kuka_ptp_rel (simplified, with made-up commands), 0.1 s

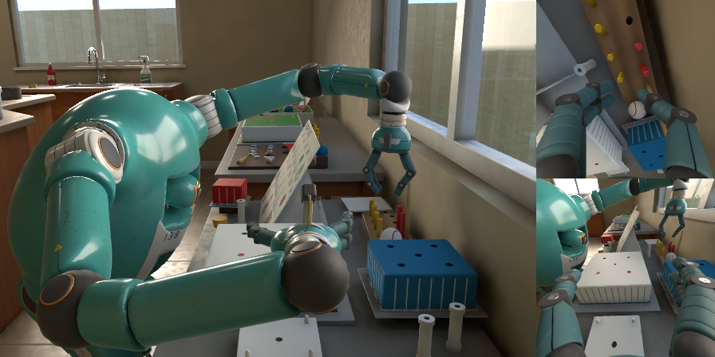R joints 58 66 -4 79 147 -100 15, 475 -262 211, -28 95 -14, 96 28 0, 126, tips 0 -73 145, 12 72 146, -12 71 147. L joints 129 63 -89 83 -72 89 35, 587 190 155, -2 -1 -100, 98 -20 -2, 31, tips 0 24 146, 12 -23 147, -12 -23 147. Torso joints 340. Base. Camera 623 -939 474, -27 93 -26, 96 28 -2

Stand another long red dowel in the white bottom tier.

L: PTP_REL {A1 -1.43, A2 0.45, A3 -0.07, A4 -1.84, A5 -0.42, A6 -0.77, A7 -2.19}
L: GRIP(30.7)
